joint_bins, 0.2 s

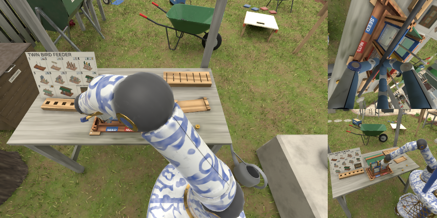R joints -61 32 -4 100 -38 37 86, 432 404 993, 48 1 -88, 88 1 48, 7, tips 0 -16 147, 8 6 145, -6 6 146. Torso joints 579. Base. Head 0 54. Camera 13 151 1594, 59 0 -81, 0 -100 0

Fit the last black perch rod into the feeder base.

118 149 116 132 115 105 151 0 128 128 128 128 128 128 128 128 128 128 128 128 128 128 128
